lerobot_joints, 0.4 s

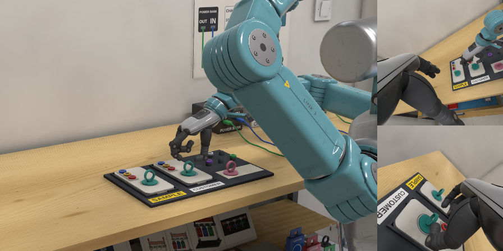R joints 112 30 -84 97 91 -45 2, 597 19 894, 11 24 -97, 40 88 26, 22, tips 16 21 106, 16 73 108, 7 44 71. L joints 164 32 -73 104 112 -110 78, 394 115 1167, 0 0 -100, -100 0 0, 96, tips 15 12 123, 21 -106 124, 4 -106 125. Torso joints 110. Base. Camera -90 1168 1373, 49 -83 -28, -86 -52 2
{"right_j1.pos": 112.1, "right_j2.pos": 30.3, "right_j3.pos": -84.0, "right_j4.pos": 97.1, "right_j5.pos": 91.2, "right_j6.pos": -45.1, "right_j7.pos": 2.5, "right_grip.pos": 23, "right_thumb_x.pos": 16.2, "right_thumb_y.pos": 21.1, "right_thumb_z.pos": 106.3, "right_index_x.pos": 16.5, "right_index_y.pos": 73.2, "right_index_z.pos": 107.7, "right_middle_x.pos": 6.6, "right_middle_y.pos": 43.7, "right_middle_z.pos": 71.1, "left_j1.pos": 163.7, "left_j2.pos": 31.8, "left_j3.pos": -73.4, "left_j4.pos": 103.8, "left_j5.pos": 111.7, "left_j6.pos": -110.5, "left_j7.pos": 78.2, "left_grip.pos": 100, "left_thumb_x.pos": 15.2, "left_thumb_y.pos": 12.0, "left_thumb_z.pos": 123.1, "left_index_x.pos": 21.2, "left_index_y.pos": -105.7, "left_index_z.pos": 124.2, "left_middle_x.pos": 4.1, "left_middle_y.pos": -106.2, "left_middle_z.pos": 125.3, "t1.pos": 110.1, "forward.pos": 0.0, "left.pos": 0.0, "turn_left.pos": 0.0}

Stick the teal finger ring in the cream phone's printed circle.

{"right_j1.pos": 123.9, "right_j2.pos": 36.6, "right_j3.pos": -84.0, "right_j4.pos": 106.0, "right_j5.pos": 87.6, "right_j6.pos": -54.2, "right_j7.pos": 23.5, "right_grip.pos": 23, "right_thumb_x.pos": 16.0, "right_thumb_y.pos": 21.0, "right_thumb_z.pos": 106.5, "right_index_x.pos": 16.4, "right_index_y.pos": 73.7, "right_index_z.pos": 107.6, "right_middle_x.pos": 6.6, "right_middle_y.pos": 43.5, "right_middle_z.pos": 74.0, "left_j1.pos": 163.6, "left_j2.pos": 31.9, "left_j3.pos": -73.5, "left_j4.pos": 103.9, "left_j5.pos": 111.6, "left_j6.pos": -110.4, "left_j7.pos": 78.2, "left_grip.pos": 100, "left_thumb_x.pos": 15.2, "left_thumb_y.pos": 12.0, "left_thumb_z.pos": 123.1, "left_index_x.pos": 21.2, "left_index_y.pos": -105.7, "left_index_z.pos": 124.2, "left_middle_x.pos": 4.1, "left_middle_y.pos": -106.2, "left_middle_z.pos": 125.3, "t1.pos": 110.5, "forward.pos": -0.2, "left.pos": 0.1, "turn_left.pos": 0.0}
